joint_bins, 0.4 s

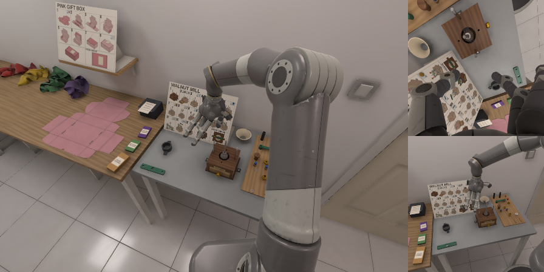R joints 14 38 29 91 -36 65 -124, 655 82 245, 1 4 -100, -59 81 3, 71, tips 0 -48 176, 30 124 157, 0 46 178, -30 124 158. Torso joints 812. Base. Camera 18 152 900, 67 -4 -74, -6 -100 0

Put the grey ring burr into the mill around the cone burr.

94 159 125 92 115 138 136 120 128 128 128 128 128 128 128 128 128 128 128 128 128 128 128 128
